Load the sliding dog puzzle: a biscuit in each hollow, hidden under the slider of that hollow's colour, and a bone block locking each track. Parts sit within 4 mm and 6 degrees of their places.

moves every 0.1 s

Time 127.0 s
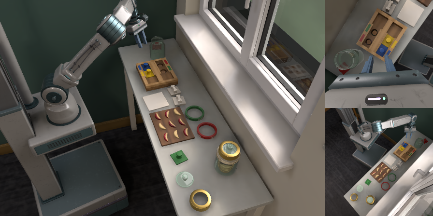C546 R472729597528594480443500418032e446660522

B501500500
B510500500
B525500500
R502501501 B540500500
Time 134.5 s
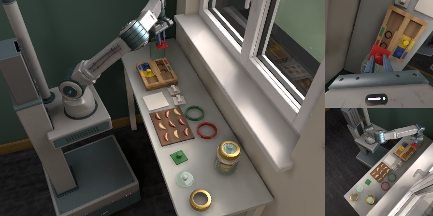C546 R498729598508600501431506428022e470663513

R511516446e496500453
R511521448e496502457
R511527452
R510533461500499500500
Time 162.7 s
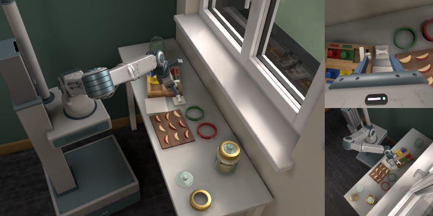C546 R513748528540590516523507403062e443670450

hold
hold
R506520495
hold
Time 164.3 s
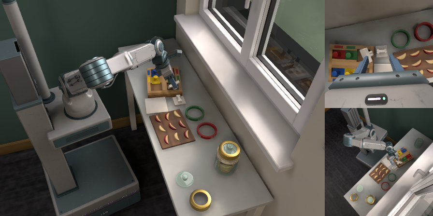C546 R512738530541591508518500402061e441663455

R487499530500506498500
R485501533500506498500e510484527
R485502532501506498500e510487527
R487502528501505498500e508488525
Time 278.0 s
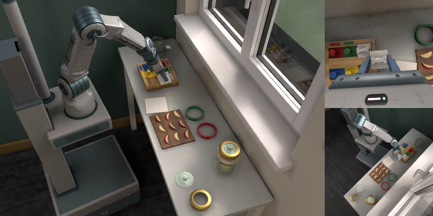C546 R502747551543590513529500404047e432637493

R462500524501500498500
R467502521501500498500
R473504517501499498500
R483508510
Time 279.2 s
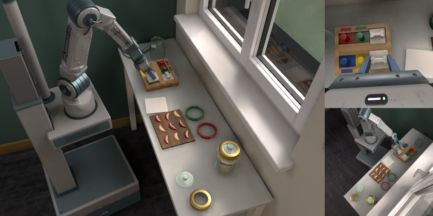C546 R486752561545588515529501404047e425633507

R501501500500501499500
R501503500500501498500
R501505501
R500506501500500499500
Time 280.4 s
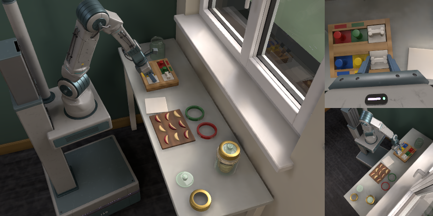C546 R487757561542590513528501404047e434636506

R500506501499500502500
R500505501
R500499500500500500500
hold
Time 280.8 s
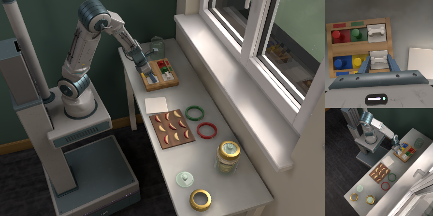C546 R487758561541590512529500404047e435637506

hold
hold
hold
hold
R500500500500500500510
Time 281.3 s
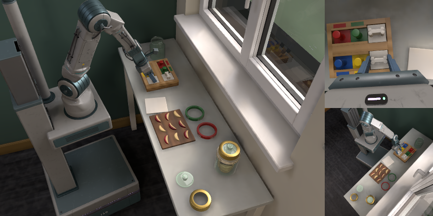C546 R487758561541590512529500404047e435637506

R500500500500500500509
hold
hold
R500498500
R499495500
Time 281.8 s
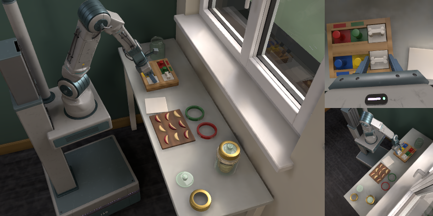C546 R487758561541590512529500404056e435637506

R498488499
R497479499
R497471499
R496465503501500499500
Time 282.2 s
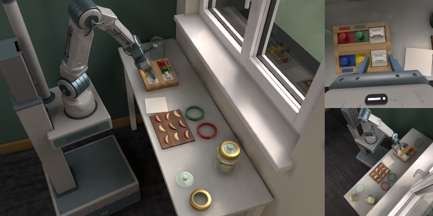C546 R486750561541590512529500404056e425633506

R497463506
R497465510501500498500
R499470510501500498514
R499478508500500498500
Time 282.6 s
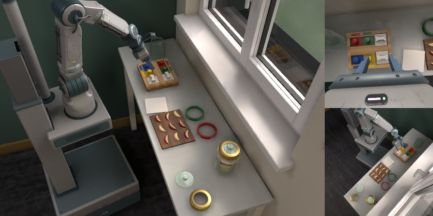C546 R484736565544589513529500404064e412630505

R500486506500500498500
R500493504
hold
hold
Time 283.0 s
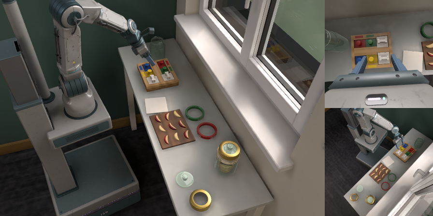C546 R484732566545588513529500404070e412630503

hold
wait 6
R500499500
hold
hold
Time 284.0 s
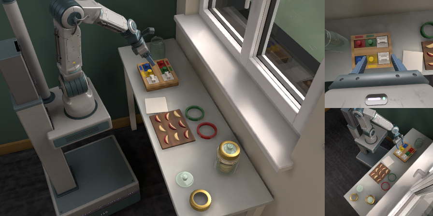C546 R484732566545588513529500404070e412630502

hold
hold
hold
hold
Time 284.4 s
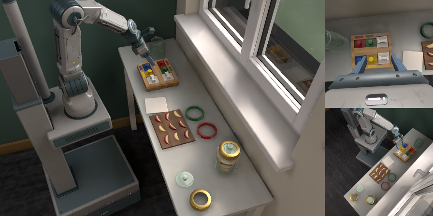C546 R484732566545588513529500404070e412630502

done
